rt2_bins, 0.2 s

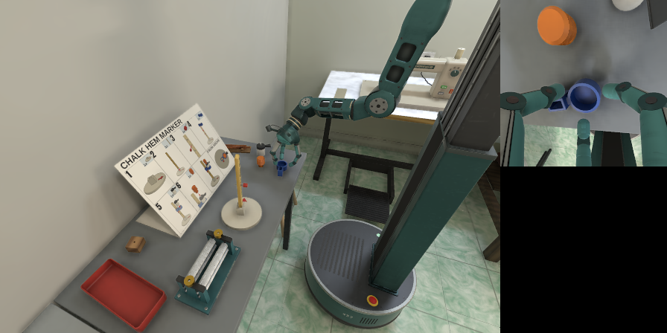R 424 53 818, 9 23 -97, -56 -80 -24, 56, tips 0 -36 152, 31 18 152, -32 18 152. Base. Camera 165 836 1462, 37 -68 -63, -90 -43 -5

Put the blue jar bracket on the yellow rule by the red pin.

0 128 130 120 128 128 128 157 128 128 128 128 128 128 128 128 128 128 128 128
